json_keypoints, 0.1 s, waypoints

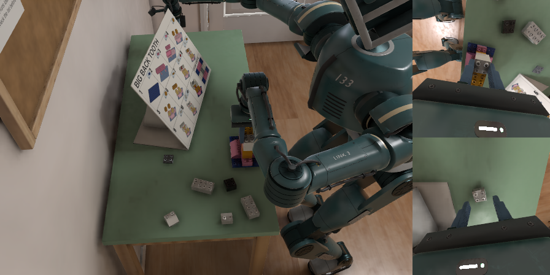R 447 -632 781, 0 0 -100, -18 -98 0, 51. L 330 -8 842, 1 0 -100, 98 -19 1, 30. Base. Camera 590 683 1694, -12 -64 -76, -97 22 -3
{"right": {"points": [447.1, -632.0, 900.6, 453.3, -596.7, 780.7, 440.1, -666.9, 780.6]}, "left": {"points": [329.2, -8.6, 962.0, 355.2, -13.1, 842.3, 305.6, -3.6, 841.8]}, "base": [0.0, 0.0, 0.000]}

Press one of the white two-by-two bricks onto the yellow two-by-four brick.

{"right": {"points": [449.3, -628.1, 867.3, 455.3, -592.7, 747.3, 442.1, -662.9, 747.2]}, "left": {"points": [329.7, -9.0, 959.6, 349.9, -12.1, 839.7, 311.2, -4.6, 839.5]}, "base": [0.1, -0.1, 0.000]}
